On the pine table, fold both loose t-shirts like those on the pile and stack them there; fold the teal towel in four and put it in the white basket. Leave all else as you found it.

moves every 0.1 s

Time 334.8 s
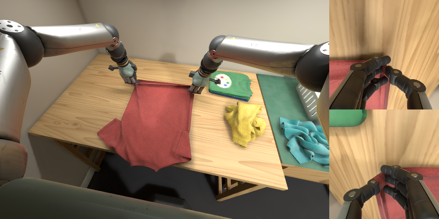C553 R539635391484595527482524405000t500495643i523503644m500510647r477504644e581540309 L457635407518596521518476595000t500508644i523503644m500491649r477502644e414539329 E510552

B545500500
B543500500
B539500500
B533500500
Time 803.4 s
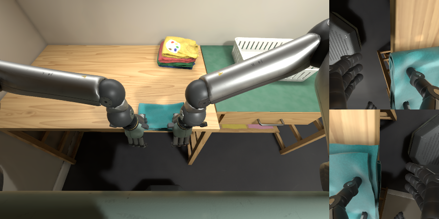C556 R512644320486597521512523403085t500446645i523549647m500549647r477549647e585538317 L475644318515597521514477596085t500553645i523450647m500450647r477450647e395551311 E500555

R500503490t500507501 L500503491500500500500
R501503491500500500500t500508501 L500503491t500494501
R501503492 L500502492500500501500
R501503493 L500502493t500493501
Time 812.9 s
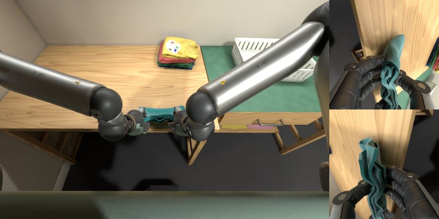C556 R511628327480581555511558419010t500476644i523500646m500504646r477500646e579530318 L477628327521581555513442581008t500516644i523495644m500490646r477495644e399544313 E500555

R502475513 L501475513e497469495
R502474515 L502474515e497471494
R503475516 L503474516
R503473518 L504473518
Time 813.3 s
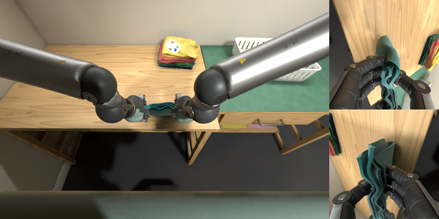C556 R512618333480581555511558419010t500476645i523500646m500504646r477500646e587523313 L478618333521581555513442581008t500516644i523495644m500490646r477495644e397532310 E500555

R503473519 L504473520
R504473521 L503473521
R504475521e513489489 L503474521
R503474522 L504474522
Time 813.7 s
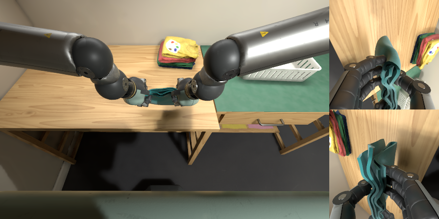C556 R514606344480581555511558419010t500476645i523500646m500504646r477500646e594517308 L480606344521581554513442581008t500516644i523495644m500490646r477495644e395526308 E500555

R503476522 L503476521
R504478522 L503477522
R504479522 L503479522
R503480522 L503480521
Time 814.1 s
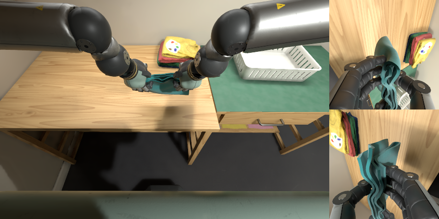C556 R515596354480581555511558419010t500476645i523500646m500504646r477500646e598515304 L481596354521581554513442581008t500516644i523495644m500490646r477495644e395523306 E500555

R503481521 L503481520e504491499
R503482520 L503482520
R503482519 L503483519
R502483518e498494498 L502483518
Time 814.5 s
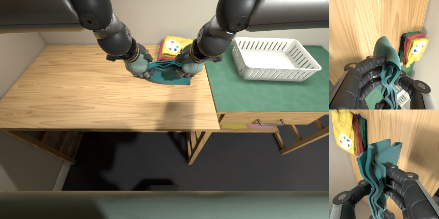C556 R516589363480581555511558419010t500476645i523500646m500504646r477500646e599513303 L483589363521581555513442581008t500516644i523495644m500490646r477495644e397519306 E500555

R502485517 L502484516
R502486515 L502485515
R501490509 L501491509
R501496502
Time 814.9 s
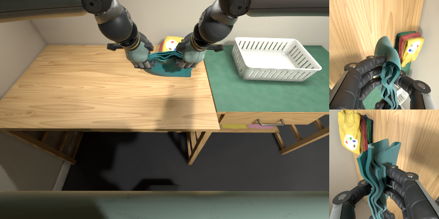C556 R517584369480581555511558419010t500476645i523500646m500504646r477500646e598511302 L484584369521581555513442581008t500516644i523495644m500490646r477495644e399517307 E500555

hold
L500499498
hold
hold
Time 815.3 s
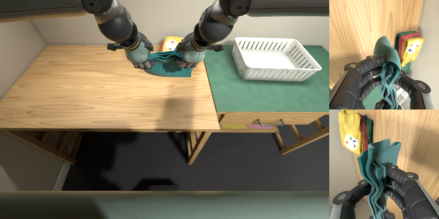C556 R517584369480581555511558419010t500476645i523500646m500504646r477500646e598511302 L484584368521581555513442580008t500516644i523495644m500490646r477495644e399517307 E500555

hold
hold
hold
hold
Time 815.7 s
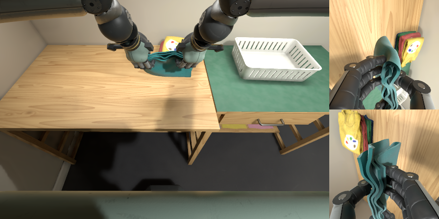C556 R517584369480581555511558419010t500476645i523500646m500504646r477500646e598511302 L484584368521581555513442580008t500516644i523495644m500490646r477495644e399517307 E500555

hold
hold
hold
hold
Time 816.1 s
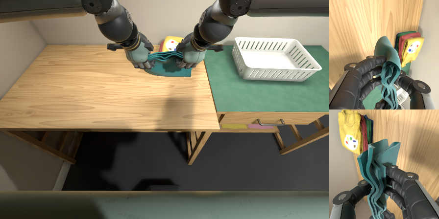C556 R517584369480581555511558419010t500476645i523500646m500504646r477500646e598511302 L484584368521581555513442580008t500516644i523495644m500490646r477495644e399517307 E500555

hold
hold
hold
hold
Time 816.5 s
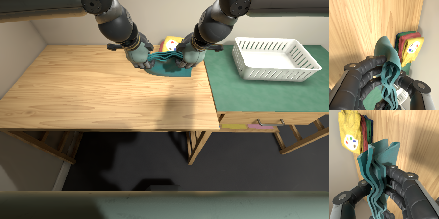C556 R517584369480581555511558419010t500476645i523500646m500504646r477500646e598511302 L484584368521581555513442580008t500516644i523495644m500490646r477495644e399517307 E500555

hold
B500498500
B502494500
B504488499
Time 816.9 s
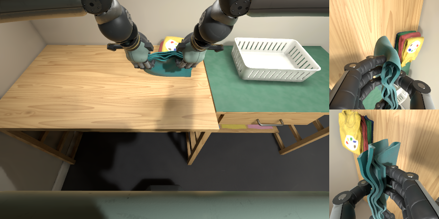C555 R518584369481581555511558419010t500476645i523500646m500504646r477500646e599511302 L484584369521581555513442580008t500516644i523495644m500490646r477495644e400517307 E500555

R503500500 L502499500500499500500 B506481499
B507474499
L503499499500500500500 B509468499
B511463499
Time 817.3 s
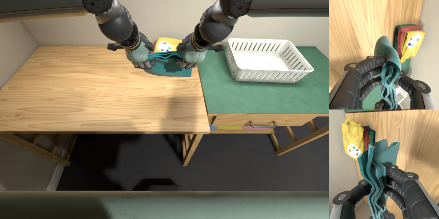C556 R518584369480581555511558419010t500476645i523500646m500504646r477500646e599511302 L484584369521581555513442581008t500516644i523495644m500490646r477495644e400517307 E500555

B513457499
B514453499
B515448498
B516444498
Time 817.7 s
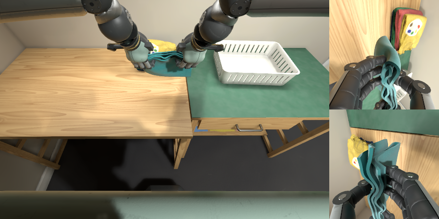C556 R518584369480581555511558419010t500476645i523500646m500504646r477500646e596511301 L484584369521581555513442581008t500516644i523495644m500490646r477495644e397517306 E500555

B518439498
B519437498
B519435497
B520432497
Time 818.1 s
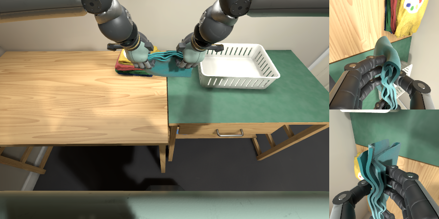C556 R518584369480581555511558419010t500476645i523500646m500504646r477500646e595511301 L484584369521581555513442581008t500516644i523495644m500490646r477495644e396517305 E500555

B520431498
B520431498
B520431498
B520433498
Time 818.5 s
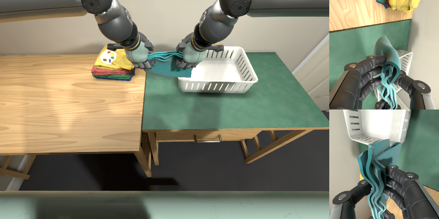C556 R517584369480581555511558419010t500476645i523500646m500504646r477500646e594511301 L484584368521581555513442581008t500516644i523495644m500490646r477495644e395517305 E500555

B520432498
B519435498
B518439497
B517442498
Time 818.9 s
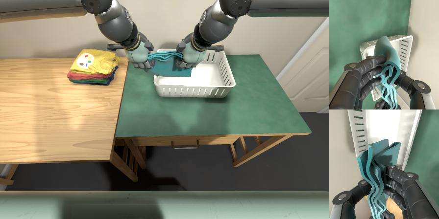C556 R517584369480581555511558419010t500476645i523500646m500504646r477500646e595511301 L483584368521581555513442581008t500516644i523495644m500490646r477495644e395517305 E500555

B516444498
B515449499
B513455498
B512459498
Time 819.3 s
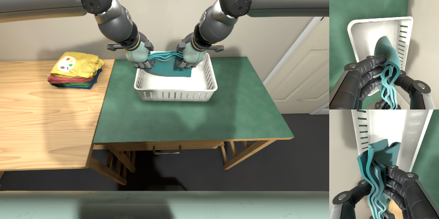C556 R517584369480581555511558419010t500476645i523500646m500504646r477500646e596511301 L484584368521581555513442581008t500516644i523495644m500490646r477495644e396517306 E500555

B511464499
B509471500
B507477499
B505483499
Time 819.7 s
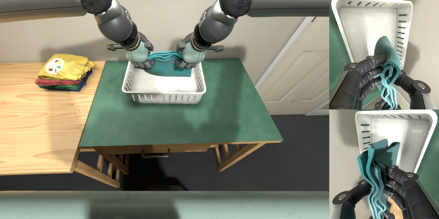C556 R517584369480581555511558419010t500476645i523500646m500504646r477500646e597511302 L483584368521581555513442581008t500516644i523495644m500490646r477495644e398517306 E500555

B503490500
hold
hold
hold
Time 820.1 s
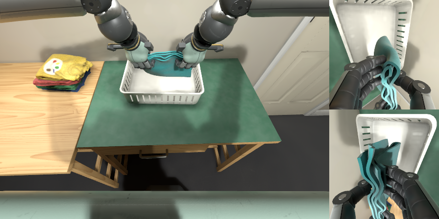C556 R517584369480581555511558419010t500476645i523500646m500504646r477500646e599511302 L484584368521581555513442581008t500516644i523495644m500490646r477495644e399517307 E500555

hold
hold
hold
R499501506 L499501506
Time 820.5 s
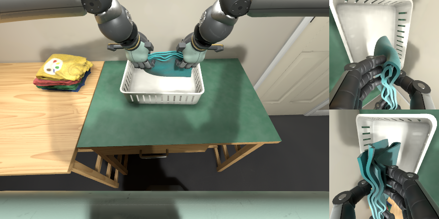C556 R517584369480581555511558419010t500476645i523500646m500504646r477500646e598511302 L484584369521581555513442581008t500516644i523495644m500490646r477495644e399517307 E500555

R498502513 L498502513
R497503516 L497504517
R497503517 L497504518
R498503518 L497503518
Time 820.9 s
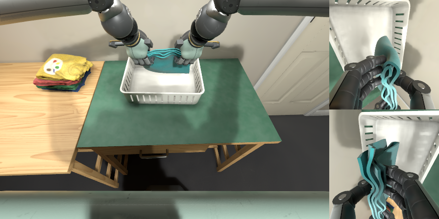C556 R516586377480581555511557419010t500476645i523500646m500504646r477500646e596513304 L483586377521581555513442581008t500516644i523495644m500490646r477495644e400520308 E500555

R498502518 L498502518
R498503518 L498503518
R497504519 L497504519500499500500
R497505520 L497505521
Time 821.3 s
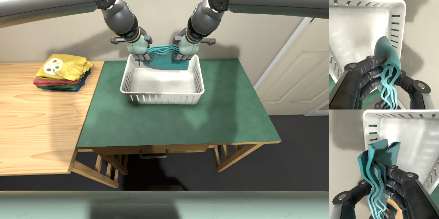C556 R515588385480581555511557419010t500476645i523500646m500504646r477500646e592515308 L482588385521581554512443581008t500516644i523495644m500490646r477495644e403522310 E500555

R498505520 L497506521
R498507520500500500500 L497507520
R498508520e486506508 L498508520
R498511520 L498511520500500500500
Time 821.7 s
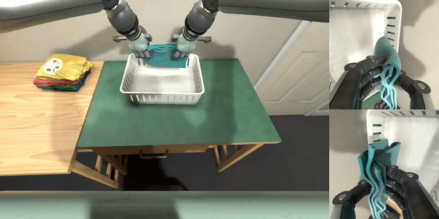C556 R514592395480582554511557419010t500476645i523500646m500504646r477500646e587518311 L481592396521581554512443581008t500516644i523495644m500490646r477495644e406525312 E500555

R498514522500500500500t500508498i500497499r500497499 L497514521
R498517521t500507498 L497517521500500501500e514508508
R498518519t500508498 L498519519
R499519515500501500500t500507498 L499518515500500500500
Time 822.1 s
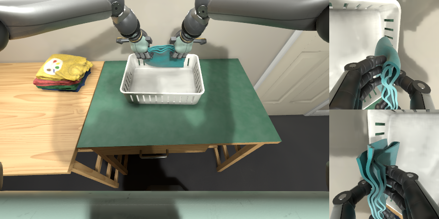C556 R513599404480582554511556418010t500476645i523500646m500504646r477499646e581523315 L480599404520582553513444582008t500516644i523495644m500490646r477495644e411529315 E500555

R500519511t500509497i500497498m500495498 L499519511
R499520508500500500500t500507498m500496499 L499520508500500500500
R500521505 L500521505
R500522502499500500500i500498499 L500521502499500500500
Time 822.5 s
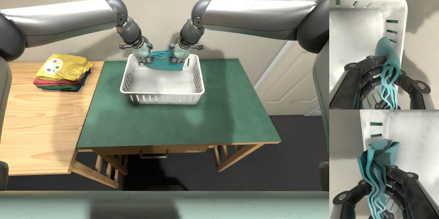C556 R513610408481583553511555417010t500476645i523500646m500504646r477499646e578529317 L480610409520583553513445582008t500516644i523495644m500490646r477495644e414534317 E500555

R500521501 L500521501
R500520500 L500520500
R501518499500500500500 L500519498500500500500
R500515494499500500500 L500515494
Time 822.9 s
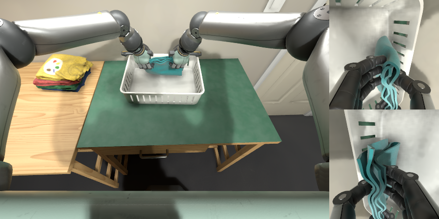C556 R513619409481583552511554417010t500476645i523500646m500504647r477499646e576535318 L480619409520583552513445583008t500516644i523495644m500490646r477495644e415539318 E500555

R500513489 L500513490499500500500
R501512486499500500500 L500512486
R501510486 L500511486t500485494
R500506490 L500506491
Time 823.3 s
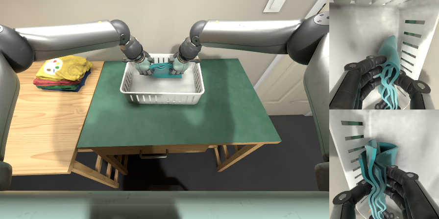C556 R513624403481584551511553416010t500476645i523500646m500504647r477499646e578537318 L479624404520584551513446583008t500515644i523495644m500490646r477495644e413542318 E500555

L500501496499500500500
Li500504499m500510497
L500499499r500504499
hold
Lt500485493i500505498
R500498499 L499499499
Lt500484493m500511496
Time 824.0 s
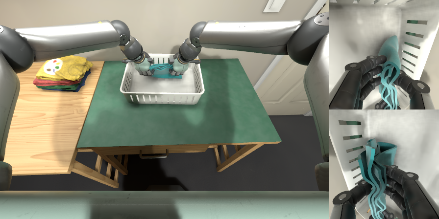C556 R513624403481584551511553416010t500476645i523500646m500504647r477499646e579537318 L479624404520584550513447584008t500515644i523495645m500490646r477495645e412542318 E500555

L499499499
hold
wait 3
R500500495 L500500495
R500501491499500500500e499498500 L500501491
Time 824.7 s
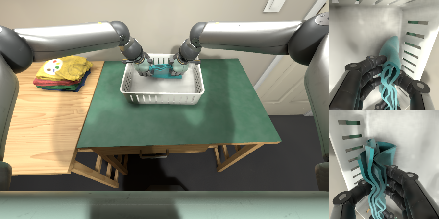C556 R513625402481584550511553416010t500476645i523500646m500504647r477499646e579537318 L479625402520584550513447584008t500515644i523495645m500490646r477495645e412542318 E500555

R500501489 L500501489500500501500
R500501489 L500501489
R501502489 L500502489i500505498
R500502489499500499500 L500502489499499500500
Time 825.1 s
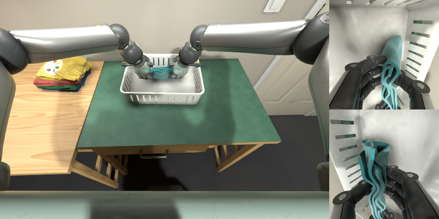C556 R513626398481585550511552415010t500476645i523500646m500504647r477500646e581536318 L479626399519585550513447584008t500515644i523495645m500490646r477495645e410542317 E500555

R500503488498500499500 L500503488498499500500
R500504487498500500500 L500504487498500500500r500504498
R500506487497500500500 L500506487498500501500
R500507488497500500500 L500507488497500501500
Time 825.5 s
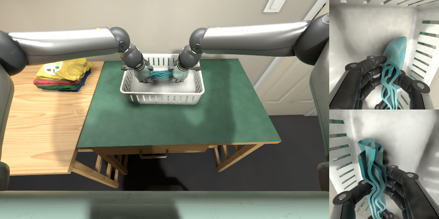C556 R513629393482587546512549413010t500476645i523500646m500505647r477500646e582537318 L479629393518586547513451586008t500515644i523496645m500490646r477496644e409543317 E500555

R500508489497500500500 L501508489497500500500
R501508490497501499500 L500508491497500500500e503501501
R501509491497501499500t500507498 L500508492497500500500
R500509493497500500500 L500508493497500501500
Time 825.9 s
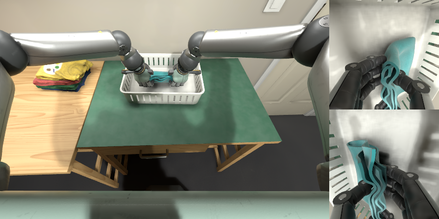C556 R513632389483589542511545411010t500477644i523500646m500505647r477500646e581538318 L479632389518589542513455588008t500515644i523495645m500490646r477496645e409543317 E500555

R500509496497500500500 L500509495497500501500
R500509497498500499500 L500509497498500500500
R500508498498500499500 L500509498498500500500
R500507499498500500500 L500507499498500500500
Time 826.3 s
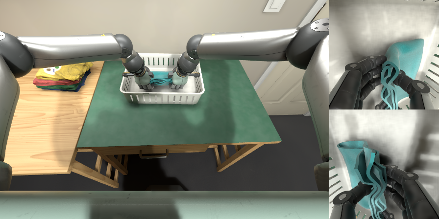C556 R513636388483590539512541410010t500477644i523500646m500505647r477500646e580540318 L479637389518590539513458590008t500515644i523495645m500489647r477496645e410545317 E500555

L500504499
R501501499
hold
hold
hold
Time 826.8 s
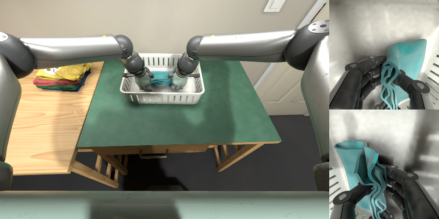C556 R513637388483591539512541409010t500477644i523500646m500505647r477500646e580541319 L479638389518590539513459590008t500515644i523495645m500489647r477496645e411546318 E500555

hold
hold
R500499499498500500500i500499499m500496498r500499499 L500499499498500501500t500486494i500504498m500510497r500503499
R500499499496500500500t500507499i500505500m500502499r500505500 L500499498495500501500t500492497i500499500m500505498r500498500
R501499498495500499500t500505500i500514501m500510500r500514501 L500499497494500501500t500501500i500490502m500496500r500490502
